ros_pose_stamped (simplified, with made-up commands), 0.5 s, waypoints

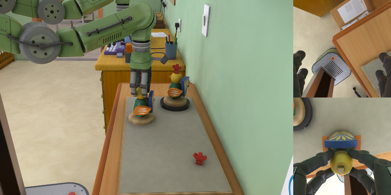R 466 -59 121, 0 1 -100, -35 -94 -1, 21, tips 19 -20 146, 18 17 146, -18 18 146, -18 -20 145. L 442 294 194, 0 0 -100, 74 -67 0, 126, tips 18 74 147, 18 -74 147, -18 -74 147, -18 74 147. Base. Camera 341 -873 492, 16 89 -43, 99 -17 1
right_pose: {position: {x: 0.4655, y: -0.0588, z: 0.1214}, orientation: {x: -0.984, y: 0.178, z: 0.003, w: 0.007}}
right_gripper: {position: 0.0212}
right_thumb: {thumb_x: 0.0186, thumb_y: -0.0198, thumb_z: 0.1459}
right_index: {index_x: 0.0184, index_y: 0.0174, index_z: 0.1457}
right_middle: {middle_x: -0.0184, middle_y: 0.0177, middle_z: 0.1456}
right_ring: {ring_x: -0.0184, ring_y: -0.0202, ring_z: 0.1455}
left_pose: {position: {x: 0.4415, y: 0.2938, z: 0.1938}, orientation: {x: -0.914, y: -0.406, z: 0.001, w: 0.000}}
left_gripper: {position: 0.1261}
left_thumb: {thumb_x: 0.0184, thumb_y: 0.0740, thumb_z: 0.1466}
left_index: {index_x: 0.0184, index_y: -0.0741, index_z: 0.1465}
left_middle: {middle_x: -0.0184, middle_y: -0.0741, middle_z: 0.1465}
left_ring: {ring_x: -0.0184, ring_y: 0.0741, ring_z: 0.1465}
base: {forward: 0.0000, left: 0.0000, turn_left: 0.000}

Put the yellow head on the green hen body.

right_pose: {position: {x: 0.4658, y: -0.0587, z: 0.1171}, orientation: {x: -0.984, y: 0.178, z: 0.002, w: 0.008}}
right_gripper: {position: 0.0231}
right_thumb: {thumb_x: 0.0189, thumb_y: -0.0215, thumb_z: 0.1458}
right_index: {index_x: 0.0184, index_y: 0.0186, index_z: 0.1456}
right_middle: {middle_x: -0.0184, middle_y: 0.0188, middle_z: 0.1455}
right_ring: {ring_x: -0.0184, ring_y: -0.0222, ring_z: 0.1454}
left_pose: {position: {x: 0.4417, y: 0.2938, z: 0.1937}, orientation: {x: -0.914, y: -0.406, z: 0.001, w: 0.001}}
base: {forward: -0.0001, left: 0.0000, turn_left: 0.000}
